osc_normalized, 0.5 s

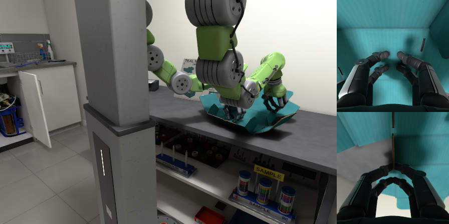R 656 -120 85, 42 0 -91, 1 100 0, 0, tips 18 -5 146, 18 8 146, -18 4 145, -18 -5 145. L 534 32 18, 1 -1 -100, 3 100 -1, 16, tips 18 16 146, 18 -16 146, -18 -16 147, -18 17 147. Base. Camera -358 -582 421, 57 75 -34, 80 -61 0

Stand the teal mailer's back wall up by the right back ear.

[-0.311, 0.016, 0.037, 0.000, -0.318, 0.003, 0.99, 0.000, 0.000, 0.000, 0.000, 0.000, 0.000, 0.000, 0.000, 0.000, 0.000, 0.000, 0.000, -0.002, -0.001, 0.001, 0.000, 0.000, 0.000, 0.38, 0.000, 0.000, 0.000, 0.000, 0.000, 0.000, 0.000, 0.000, 0.000, 0.000, -0.005, -0.006, 0.000, 0.000, 0.000]
